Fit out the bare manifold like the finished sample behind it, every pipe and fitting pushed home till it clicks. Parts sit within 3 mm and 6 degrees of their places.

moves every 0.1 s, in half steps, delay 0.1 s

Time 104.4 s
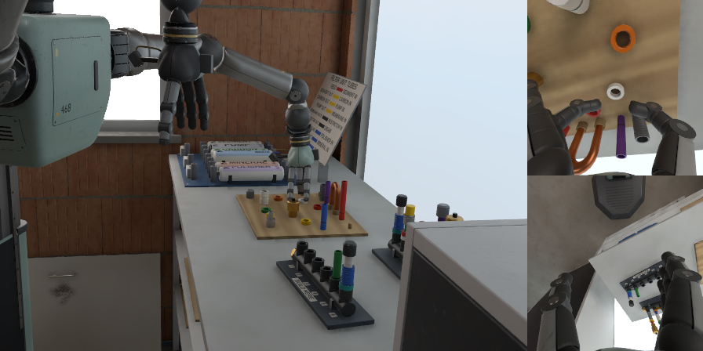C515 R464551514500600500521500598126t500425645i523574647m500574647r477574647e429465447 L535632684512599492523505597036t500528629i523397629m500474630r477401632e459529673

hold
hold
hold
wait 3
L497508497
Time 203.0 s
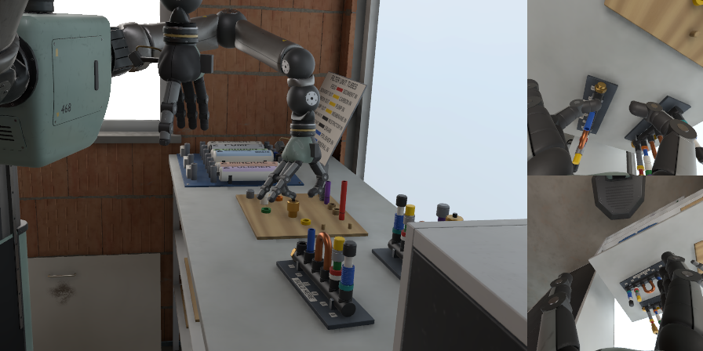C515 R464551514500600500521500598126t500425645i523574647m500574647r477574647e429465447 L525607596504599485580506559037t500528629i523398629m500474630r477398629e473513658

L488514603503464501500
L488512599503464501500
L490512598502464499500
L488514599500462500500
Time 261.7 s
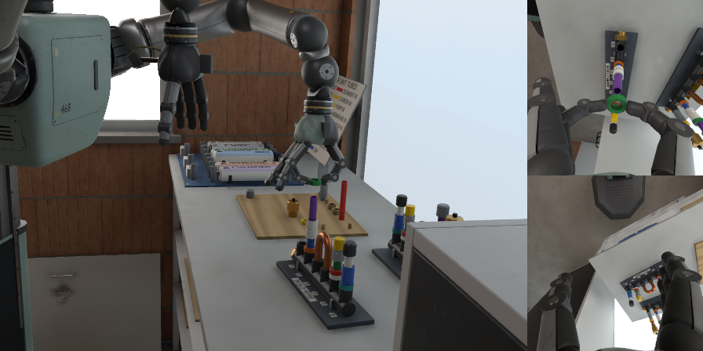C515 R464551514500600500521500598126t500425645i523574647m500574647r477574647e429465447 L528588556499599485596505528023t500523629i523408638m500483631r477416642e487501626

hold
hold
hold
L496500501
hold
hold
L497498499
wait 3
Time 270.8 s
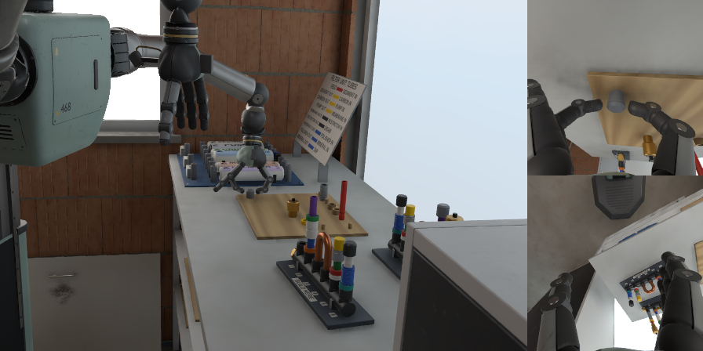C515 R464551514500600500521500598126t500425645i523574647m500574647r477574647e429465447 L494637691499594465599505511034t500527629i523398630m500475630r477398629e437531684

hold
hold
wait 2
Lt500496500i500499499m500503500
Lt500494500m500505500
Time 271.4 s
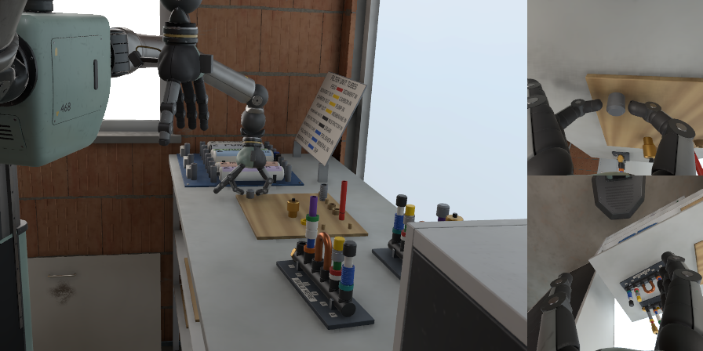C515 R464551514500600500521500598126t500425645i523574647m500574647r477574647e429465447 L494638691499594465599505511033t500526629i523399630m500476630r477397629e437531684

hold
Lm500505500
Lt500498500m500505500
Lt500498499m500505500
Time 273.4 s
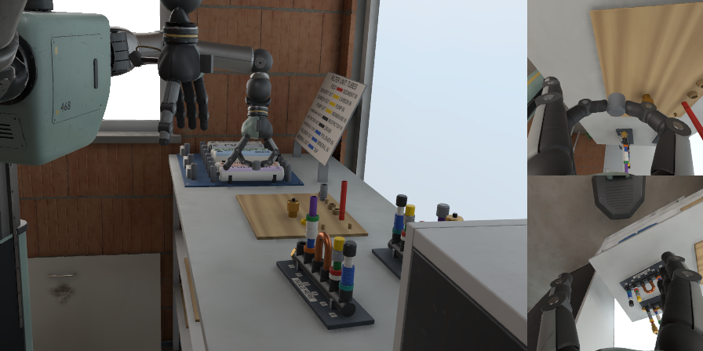C515 R464551514500600500521500598126t500425645i523574647m500574647r477574647e429465447 L498611676500594466600502505020t500521628i523415642m500484630r477412641e428529687

L524464395503514489500e504496499
L523472398504514488500
L523474398504514488500
L524476399503514489500
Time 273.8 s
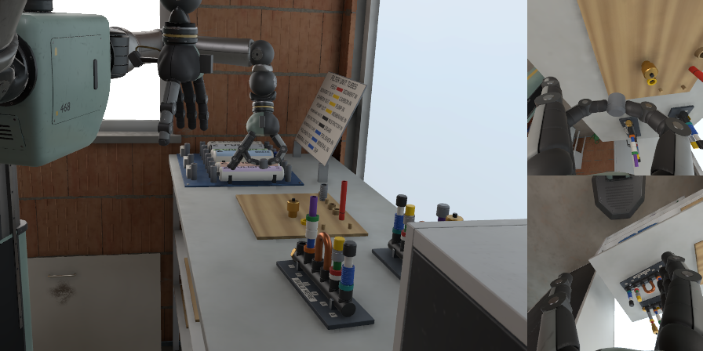C515 R464551514500600500521500598126t500425645i523574647m500574647r477574647e429465447 L504603651505595469599493493020t500521628i523414642m500484630r477411640e429527687

L525476397503514489500
L523476398504514492500
L523474398503516495500
L524474395501516497500
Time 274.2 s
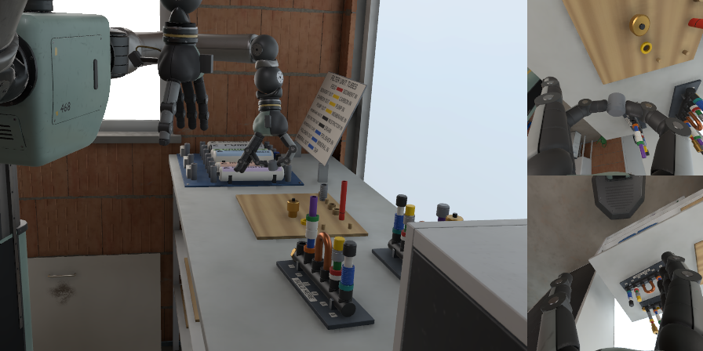C515 R464551514500600500521500598126t500425645i523574647m500574647r477574647e429465447 L510598628507595471597487481020t500521628i523414642m500484630r477411640e440527683

L523476398503516501500
Re501500502 L522476396501516504500e589478450
L523476398500516506500e586462442
L525474397499516509500e587452431
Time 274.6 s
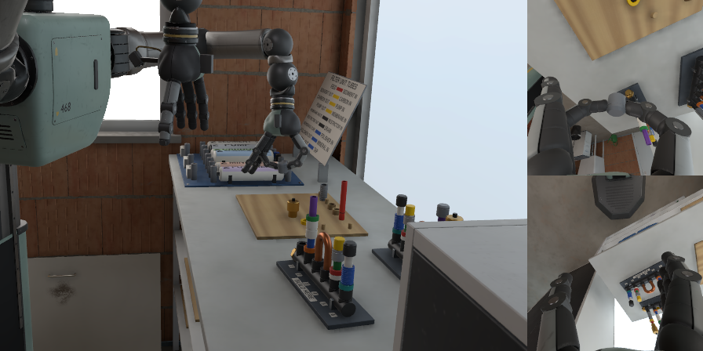C515 R464551514500600500521500598126t500425645i523574647m500574647r477574647e429464447 L515594606501596472595490469020t500521628i523414642m500484630r477411640e458523673

L522476396499514511500e585446419
L524476399500512513500e575438414
L524474395498514513500e571438403
L523476398497512511500e562446400
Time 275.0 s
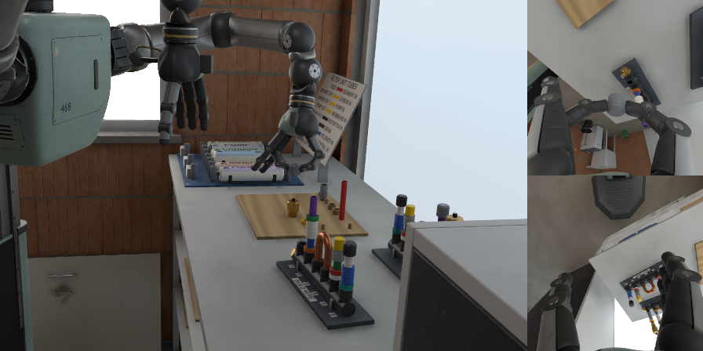C515 R464551514500600500521500598126t500425645i523574647m500574647r477574647e429465447 L520590587490596472592498461020t500521628i523414642m500484630r477411640e472513660

L522478400497510509500e553462400
L522480406496510508500
L518486414497508505500e538484410
L514492428499506503500e525480424
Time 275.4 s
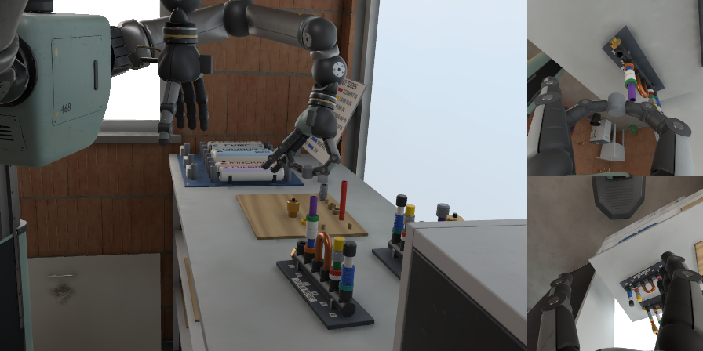C515 R464551514500600500521500598126t500425645i523574647m500574647r477574647e429465447 L526585563480594472588505453020t500521628i523414642m500484630r477411640e485503634

L510496446
L505502469
L499506485
hold
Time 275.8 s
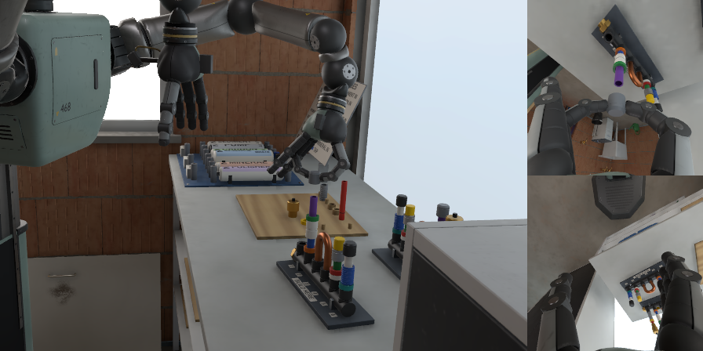C515 R464551513500600500521500598126t500425645i523574647m500574647r477574647e429465447 L528586555479594472587505452020t500521628i523414642m500484630r477411640e488502626

hold
L498498501
L497498499500502500500
hold
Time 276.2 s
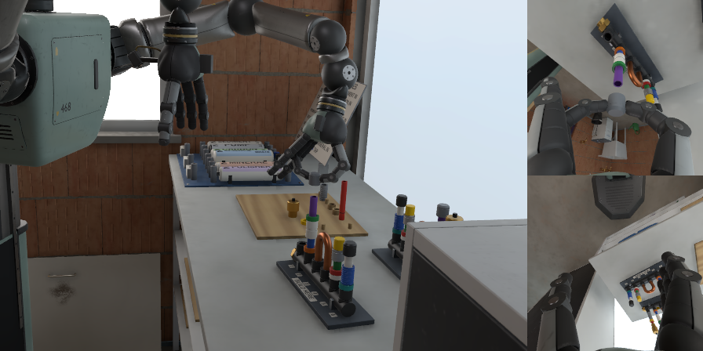C515 R464551514500600500521500598126t500425645i523574647m500574647r477574647e429465447 L528586555479594472587505451020t500521628i523414642m500484630r477411640e488503626

hold
L498498501
Lt500493497m500511494
Lt500487494i500495497m500520488r500498499
Lt500481489m500529479
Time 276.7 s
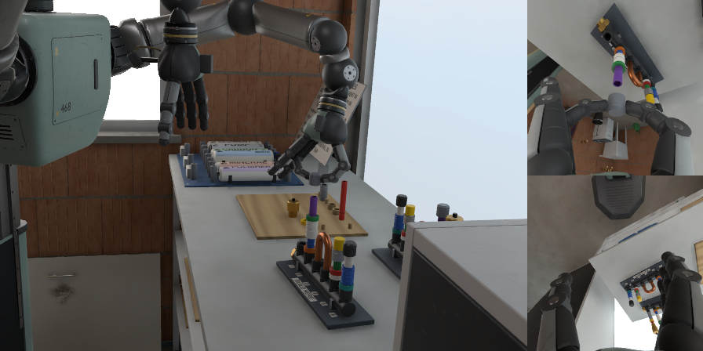C515 R464551514500600500521500598126t500425645i523574647m500574647r477574647e429465447 L528586555479594472587505451019t500521628i523414642m500484630r477411640e488502626

Lt500480488i500497498m500529478
Lt500479487m500530477r500501500
Li500501501
hold
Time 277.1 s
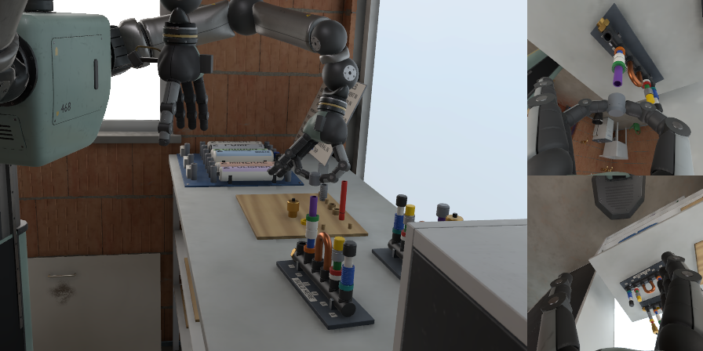C515 R464551514500600500521500598126t500425645i523574647m500574647r477574647e429465447 L528586555479594472587505451019t500520629i523410639m500484630r477412641e488502626

hold
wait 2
L496500501
hold
hold
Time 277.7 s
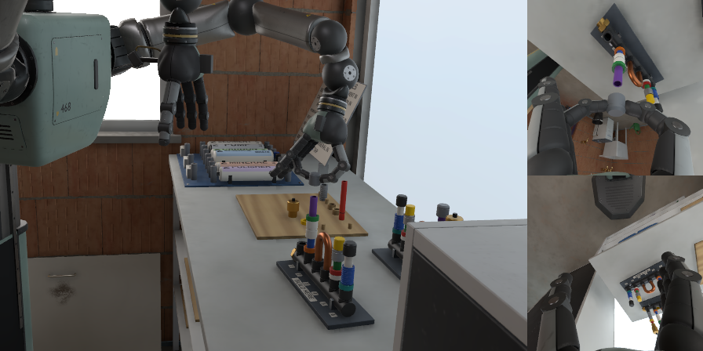C515 R464551514500600500521500598126t500425645i523574647m500574647r477574647e429465447 L528586555479594472587505451019t500520629i523412641m500484630r477416643e488503626

hold
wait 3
L498508501499500498500
L498518501499498496500
L498522501499498496500
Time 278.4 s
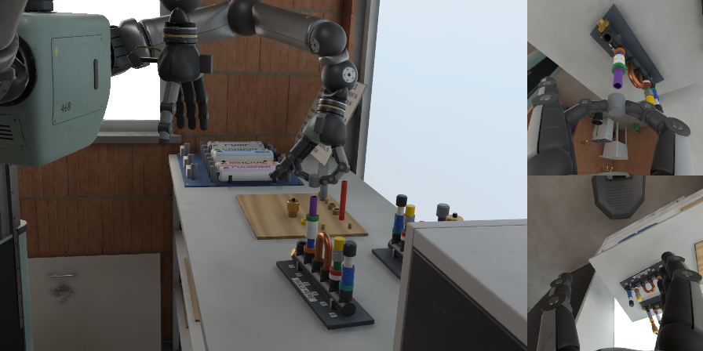C515 R464551514500600500521500598126t500425645i523574647m500574647r477574647e429465447 L528588555480594471587503452019t500520629i523412641m500484630r477416643e488504627

L496522501
L498520501499500498500
L497516499
L497514499
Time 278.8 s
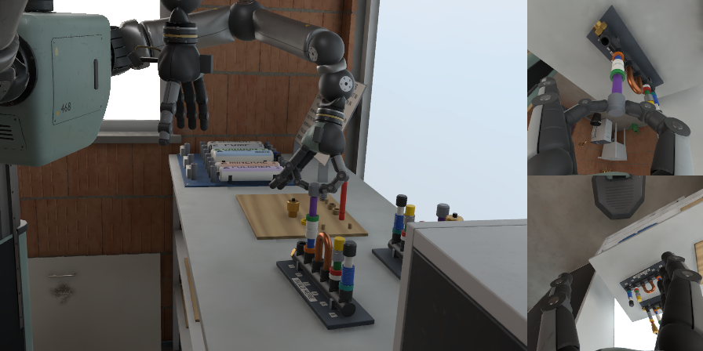C515 R464551514500600500521500598126t500425645i523574647m500574647r477574647e429465447 L528593556482594471588502452019t500520629i523412641m500484630r477416643e488506628

L498510501
L498504501
L496502501
hold
hold
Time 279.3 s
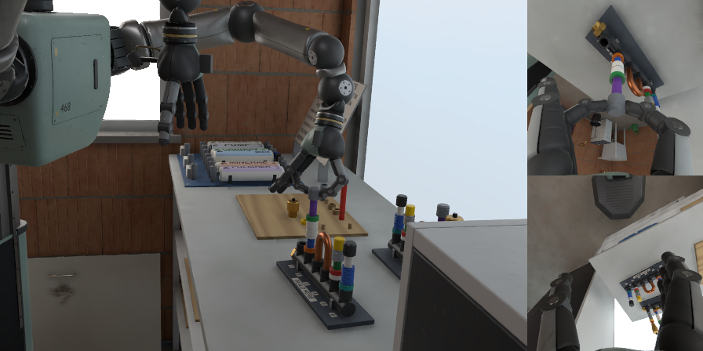C515 R464551514500600500521500598126t500425645i523574647m500574647r477574647e429465447 L528594556482594471588502452019t500520629i523412641m500484630r477416643e488507628

L498508501t500484491m500525484r500496498
L498512501t500494497i500499500m500510496r500499499
Lt500501500m500501500r500501500
Lm500500501r500501501
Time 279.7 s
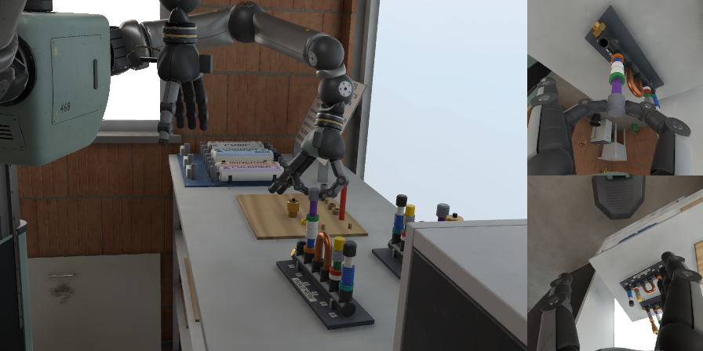C515 R464551514500600500521500598126t500425645i523574647m500574647r477574647e429465447 L528595556482594471588502452019t500520628i523412641m500484630r477416643e488508628

Lt500501500m500499500
L497504499t500501500
Lt500503500i500499499m500497499r500498499
L496498499t500506500i500494496m500494500r500492495
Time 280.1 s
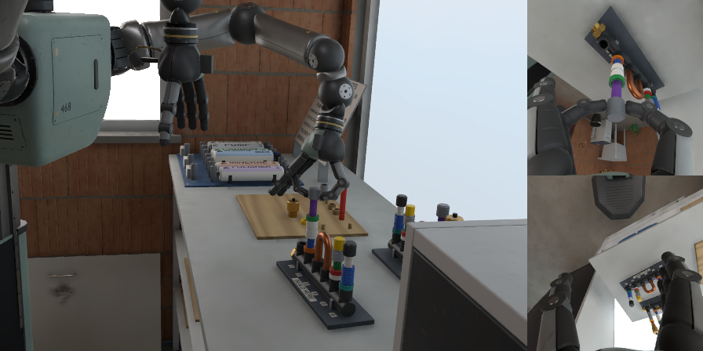C515 R464551514500600500521500598126t500425645i523574647m500574647r477574647e429465447 L528596556482594471588502452023t500522628i523412640m500481630r477415642e489508628

L496490499t500506501i500490493m500493501r500488491
L497482499t500502501i500489492m500496501r500492494
L497476499501500502500r500489491
L497474499501500504500t500499500i500495496
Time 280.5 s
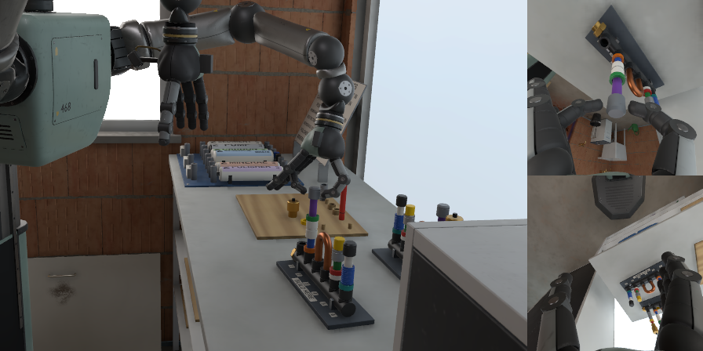C515 R464551514500600500521500598126t500425645i523574647m500574647r477574647e429465447 L528593556481594471588503452033t500526629i523401633m500476631r477407637e488507628

L496478499
L494486500503500501500i500497497r500494495
L496492501503500501500r500495495
Lr500496496
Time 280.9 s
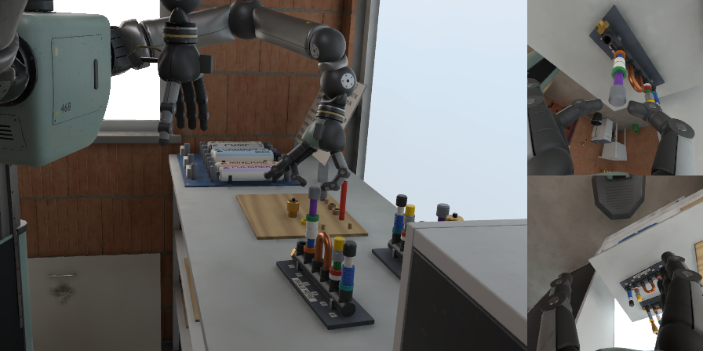C515 R464551514500600500521500598126t500425645i523574647m500574647r477574647e429465447 L528590556480594472588505452033t500526629i523398630m500476631r477400632e488505627

L497500499r500497497
Lr500498498
hold
hold
L497494499
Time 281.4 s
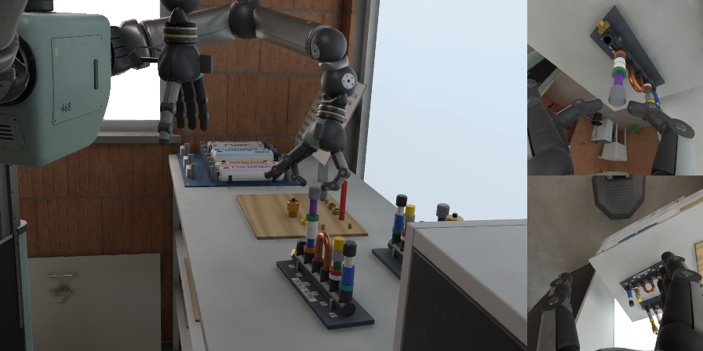C515 R464551514500600500521500598126t500425645i523574647m500574647r477574647e429465447 L528590556479594472588505452033t500526629i523397629m500476631r477402633e488505626

L497490499r500498498
L497488499
L496490499r500495496
hold
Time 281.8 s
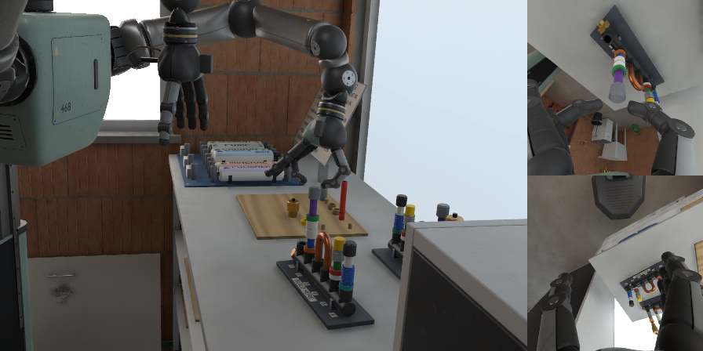C515 R464551514500600500521500598126t500425645i523574647m500574647r477574647e429465447 L528588556479594472588505452033t500526629i523397629m500476631r477403634e488504626

hold
hold
Lt500497500m500504500
Lt500495500m500505500
Lm500505500
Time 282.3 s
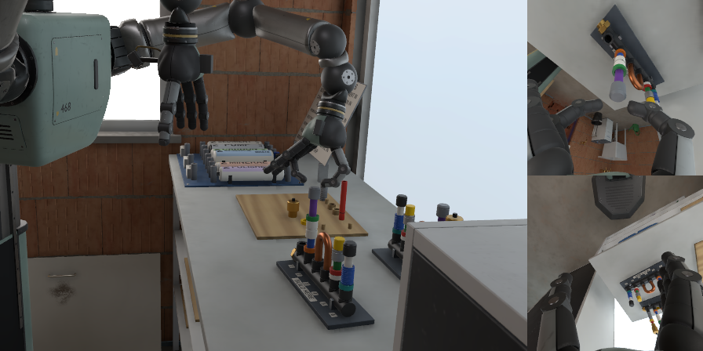C515 R464551514500600500521500598126t500425645i523574647m500574647r477574647e429465447 L528588556479594472588505452030t500525629i523397629m500477631r477399630e488504627

Lm500505500
Lt500497500m500505500
Lm500505500
Lt500497500m500505500
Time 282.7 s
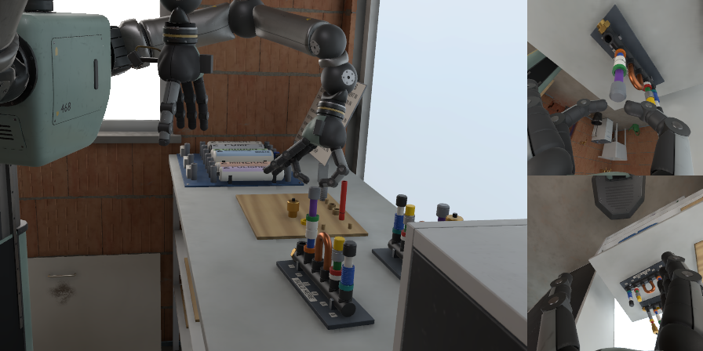C515 R464551514500600500521500598126t500425645i523574647m500574647r477574647e429465447 L528588556479594472588505452020t500521629i523397629m500484631r477399630e488504627

Lt500496500m500505500
Lt500496500m500505500
Lt500496500m500505500
Lt500496500m500505500
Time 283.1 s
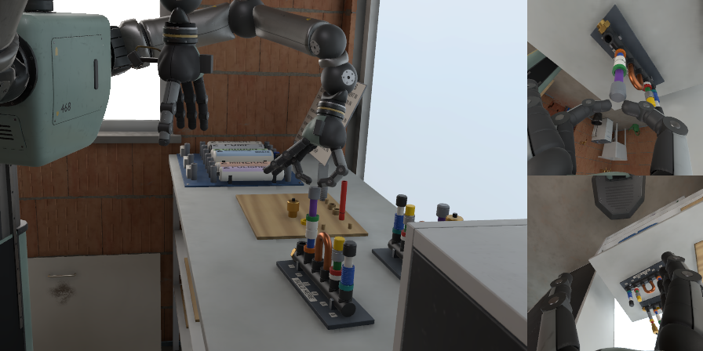C515 R464551514500600500521500598126t500425645i523574647m500574647r477574647e429465447 L528588556479594472588505452010t500517629i523397629m500489631r477399630e488504626

Lt500495500m500505500
Lm500505500
Lt500495499m500503500
L497500499t500495499
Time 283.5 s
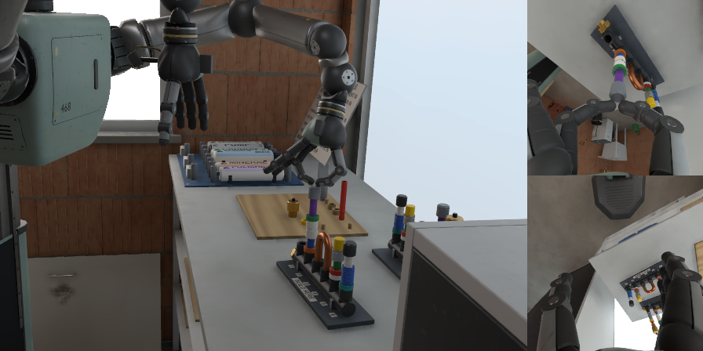C515 R464551514500600500521500598126t500425645i523574647m500574647r477574647e429465447 L528588556479594472588505452000t500513630i523397629m500495631r477399630e488504626

L497504499t500495500
L497526499t500495500
L495560497t500499498i500501501m500503498
L493570498501500502500t500496496i500504504m500511493r500501501
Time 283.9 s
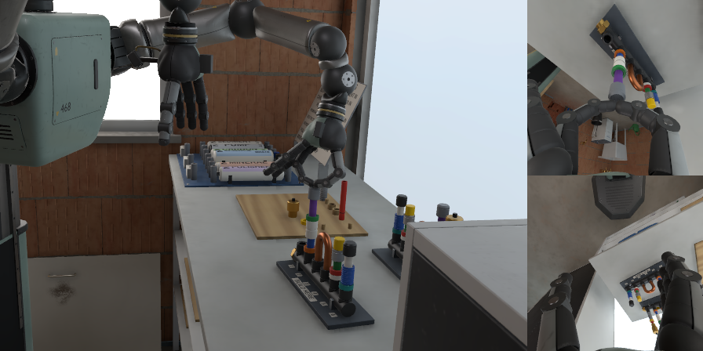C515 R464551514500600500521500598126t500425645i523574647m500574647r477574647e429465447 L528591555480594472587504452000t500508629i523397629m500494631r477399630e489507626

L494552502t500488491i500506505m500523483r500503503
L496546506t500481489i500506505m500531475r500506505
Lt500480488i500506505m500532474r500508506
Lt500481489i500506505r500507505
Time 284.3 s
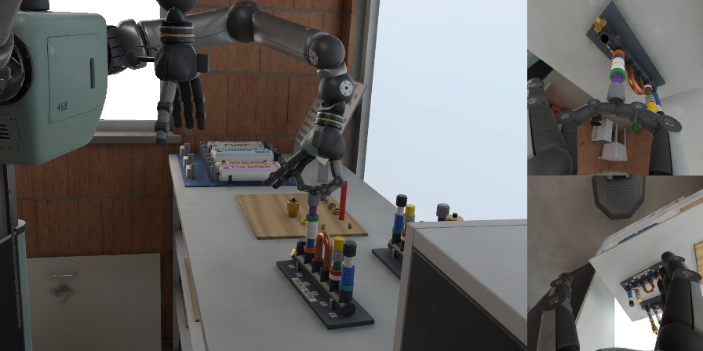C515 R463551513501600500521500598126t500425645i523574647m500574647r477574647e429465447 L528594554480594471587504452000t500507624i523403634m500495626r477403634e489508625

L494530508t500484491i500504503m500530479r500503502
L494504506t500495498i500498498m500514492r500496497
L496486506t500509503i500492493m500493502r500491493
L495472504t500514504i500490491m500484503r500491493e494480502
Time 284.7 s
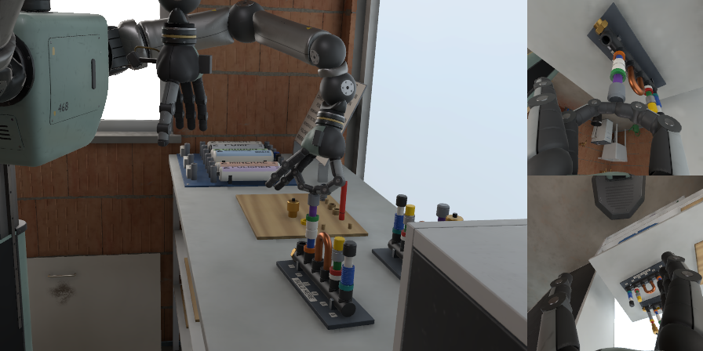C515 R464551513500600500521500598126t500425645i523574647m500574647r477574647e429465447 L528593555479594473587505452000t500508625i523408638m500496628r477405636e489507625

L500456519498496501500r500494495
L506452544500488500500i500494495
L516464568502480499500i500494495
L522484579504470501500
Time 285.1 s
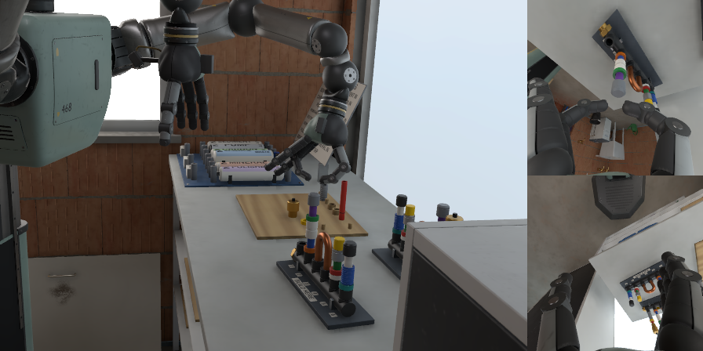C515 R464551513500600500521500598126t500425645i523574647m500574647r477574647e429465447 L530585561481594471590506457022t500520629i523402633m500481630r477398630e486502632

L526502580505464503500
L524508574505464503500i500498498
L519510565505464503500
L516510560505462503500
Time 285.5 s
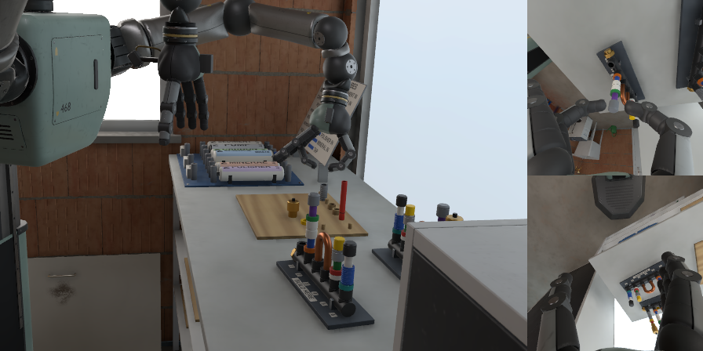C515 R464551514500600500521500598126t500425645i523574647m500574647r477574647e429465447 L535585578487595470598508483024t500522629i523398630m500480630r477398629e482505642

L514508556505462503500i500498498
L514508556505464503500
L516510554504464501500
L515510552504462501500e488506521
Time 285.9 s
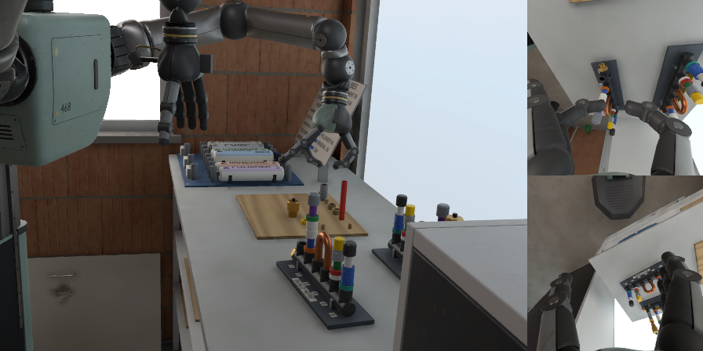C515 R464551514500600500521500598126t500425645i523574647m500574647r477574647e429465447 L539587590492595470599510508024t500522629i523399631m500480630r477398629e479507647

L514508550505462503500
L514508550505464503500
L514508550504464501500
L514508550506462500500
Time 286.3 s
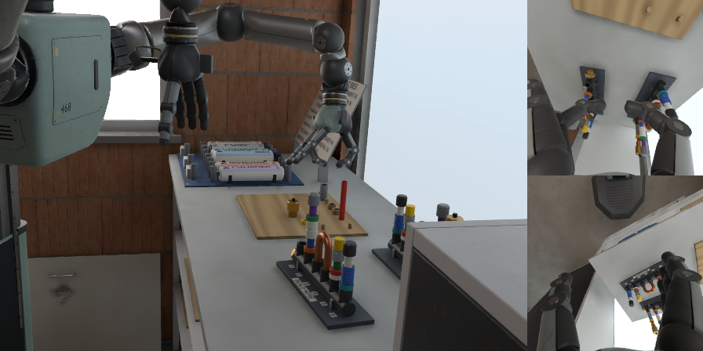C515 R464551514500600500521500598126t500425645i523574647m500574647r477574647e429465447 L544590603500596473592511539024t500522629i523399631m500480630r477398629e476509653

L514508550507462502500
L515510552505464503500
L516510554505464503500
L514510554504462501500
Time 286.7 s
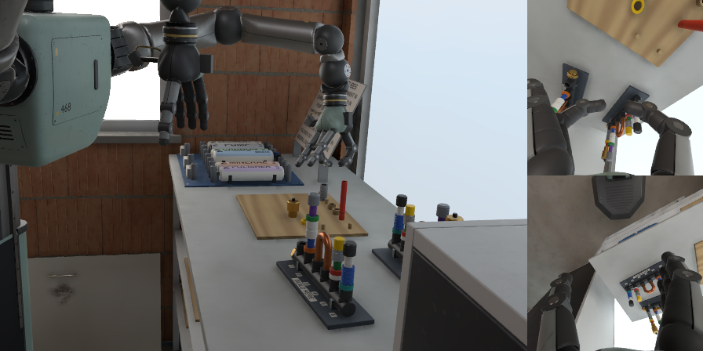C515 R464551514500600500521500598126t500425645i523574647m500574647r477574647e429465447 L547592613505597477579510560024t500522629i523399631m500480630r477398629e474511656

L515508552504462501500
L516510556505464503500
L518510559505464503500
L518514561504462501500
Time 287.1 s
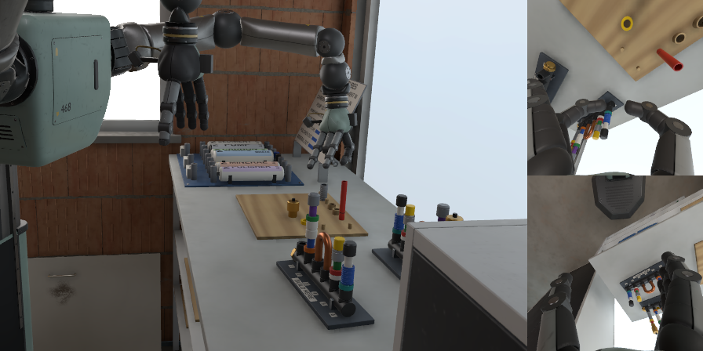C515 R464551514500600500521500598126t500425645i523574647m500574647r477574647e429465447 L552595627509598483556509583024t500522629i523399631m500480630r477398629e474514657

L519518565504464501500e510506491
L520522567505466503500
L518526561504470501500
L514532550504478501500
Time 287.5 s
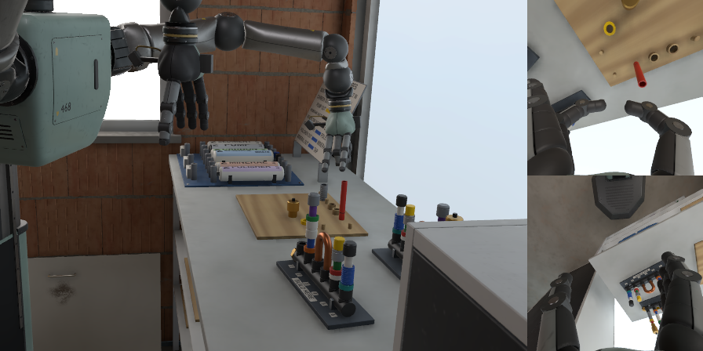C515 R464551514500600500521500598126t500425645i523574647m500574647r477574647e429465447 L557600642512599489531507595024t500522629i523399631m500480630r477398629e476516655

L509528535504486499500
L503520516502494499500
L499512504
hold
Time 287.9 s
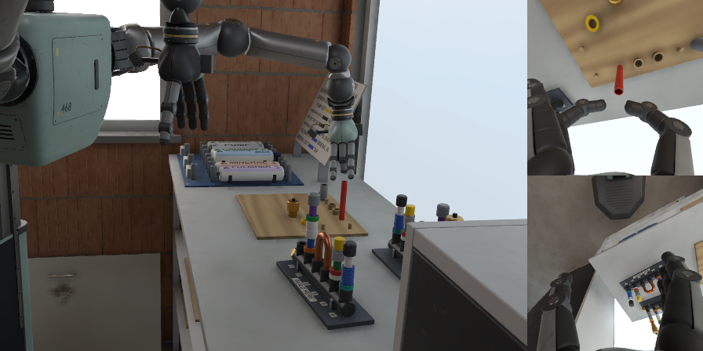C515 R464551514500600500521500598126t500425645i523574647m500574647r477574647e429465447 L559606649512599491523506597024t500522629i523399631m500480630r477398629e477519654

L497498497
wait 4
L497496497
hold
hold
hold
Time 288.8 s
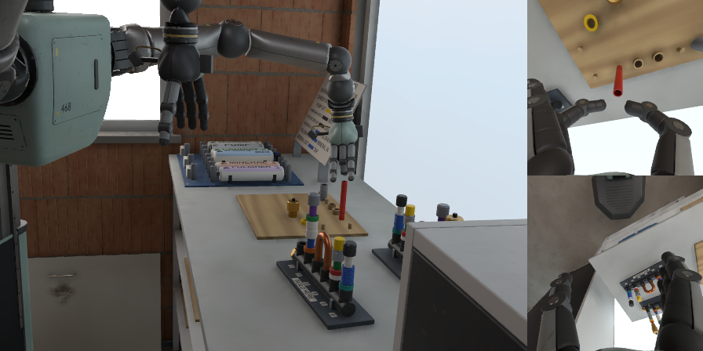C515 R464551514500600500521500598126t500425645i523574647m500574647r477574647e429465447 L559606649512599491523506597024t500522629i523399631m500480630r477398629e477519654

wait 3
L495510497
L496524499
L496534499502500499500
L496538499
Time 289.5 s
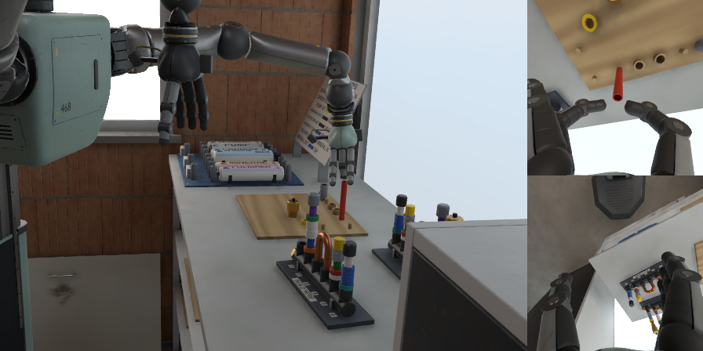C515 R464551514500600500521500598126t500425645i523574647m500574647r477574647e429465447 L559611649512599492523505597024t500522629i523399631m500480630r477398629e478521654

L497530499
L497518499
L497506499
hold
